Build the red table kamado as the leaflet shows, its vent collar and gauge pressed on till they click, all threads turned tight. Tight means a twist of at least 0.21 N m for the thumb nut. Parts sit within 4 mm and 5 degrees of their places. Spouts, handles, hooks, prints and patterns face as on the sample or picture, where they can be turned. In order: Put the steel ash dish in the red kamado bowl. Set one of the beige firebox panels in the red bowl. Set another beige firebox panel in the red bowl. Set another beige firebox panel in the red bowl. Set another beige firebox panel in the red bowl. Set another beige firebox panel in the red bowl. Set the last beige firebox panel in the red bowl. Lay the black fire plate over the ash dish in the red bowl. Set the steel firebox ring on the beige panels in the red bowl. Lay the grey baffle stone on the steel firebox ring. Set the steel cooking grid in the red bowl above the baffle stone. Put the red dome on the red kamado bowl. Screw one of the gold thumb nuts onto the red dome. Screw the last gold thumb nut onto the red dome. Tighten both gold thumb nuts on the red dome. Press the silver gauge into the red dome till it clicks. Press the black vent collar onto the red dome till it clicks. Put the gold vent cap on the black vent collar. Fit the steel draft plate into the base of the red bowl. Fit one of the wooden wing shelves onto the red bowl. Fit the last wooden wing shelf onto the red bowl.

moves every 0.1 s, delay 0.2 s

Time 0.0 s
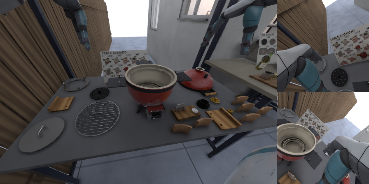C539 R586520351500600499454501589119t521486652i530630654m506630655e668539279 L441520373500600500545500411119t522514652i530370654m506370654e379503268 E472539

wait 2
L500501500
R500501500e501497497 Le499499499
Re502495495
Re503494494 Le499495498
Re503493493 Le499495498
Re503492492 Le499493498
Re503491491 L500501500e499493498
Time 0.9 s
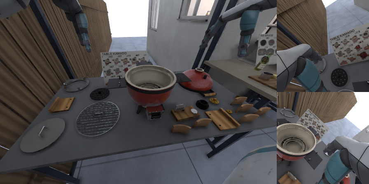C539 R586522352500600499454501589119t521486652i530630654m506630655e669540277 L441522373500600500545500411119t522514652i530370654m506370654e378505268 E472539

R500501501e504489490 L500501500e498493497
Re504489490 Le498493497
Re504488490 Le499491498
Re504487489 Le498491497
Re504486488 L500501500e498489496
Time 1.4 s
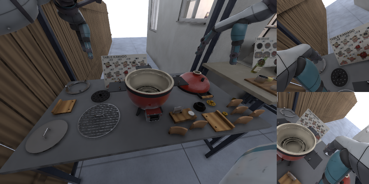C539 R585531354500600499454501589119t521486652i530630654m506630655e670543275 L440531375500600500545500411119t522514652i530370654m506370654e376509269 E472539

Re504486489 Le498490497
Re503487489 L500501500e499491498
Re503485488 Le499489498
Re504484488 Le499488497
Re503486490 Le499490498
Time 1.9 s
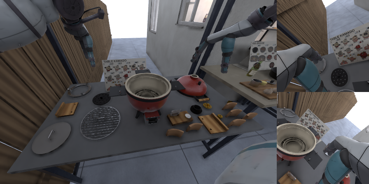C539 R584541356500600499454501589119t521486652i530630654m506630655e670546271 L439541377500600500546500411119t522514652i530370654m506370654e375514270 E472539

Re503487490 Le499490498
Re502485491 L500500500e499488497
R500501500e503484491 Le500490496
Re502486492 Le500490497
Re502486492 Le500488496
